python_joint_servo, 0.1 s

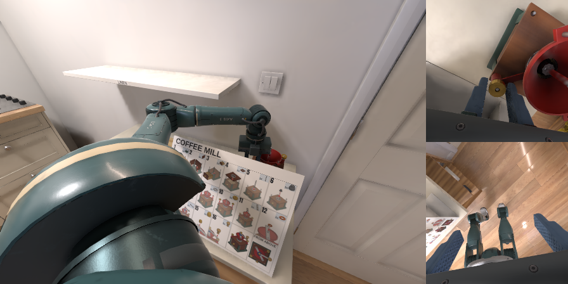R joints 136 36 -105 99 -52 98 -119, 391 -143 418, 0 0 -100, 0 -100 0, 110. L joints 75 68 -79 98 -96 87 76, 456 380 136, 2 -1 -100, 73 -68 2, 29. Torso joints 411. Base. Head 57 34. Camera 77 74 558, 45 69 -56, 84 -54 0
right.servo_j([2.379, 0.623, -1.827, 1.731, -0.899, 1.708, -2.073])
right.gripper.move(0.110)
left.servo_j([1.312, 1.191, -1.377, 1.703, -1.671, 1.514, 1.321])
left.gripper.move(0.029)
torso.move(0.411)
base.move(0.000, 0.000, 0.000)
head.move(0.998, 0.599)

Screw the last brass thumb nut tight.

left.servo_j([1.295, 1.183, -1.353, 1.697, -1.679, 1.532, 1.836])
